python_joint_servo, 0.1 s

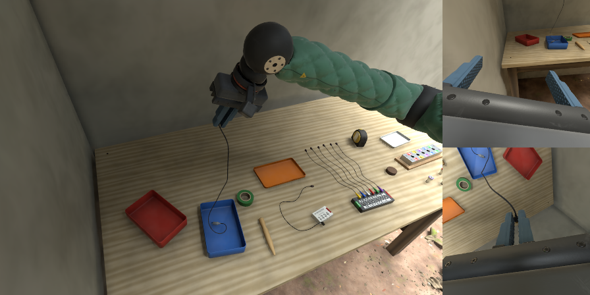R joints 14 70 0 120 -117 94 -87, 659 -574 414, 40 -10 -91, 85 42 33, 9. L joints -13 11 -8 122 78 -48 99, 575 60 157, 53 -84 -7, -82 -49 -30, 110. Torso joints 842. Camera 575 -91 778, 12 -73 -68, -98 -19 4
right.servo_j([0.247, 1.225, 0.008, 2.095, -2.046, 1.642, -1.525])
right.gripper.move(0.009)
left.servo_j([-0.234, 0.199, -0.138, 2.128, 1.368, -0.844, 1.724])
left.gripper.move(0.110)
torso.move(0.842)

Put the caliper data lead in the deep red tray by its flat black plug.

right.servo_j([0.319, 1.231, 0.046, 2.075, -1.980, 1.687, -1.474])
right.gripper.move(0.000)
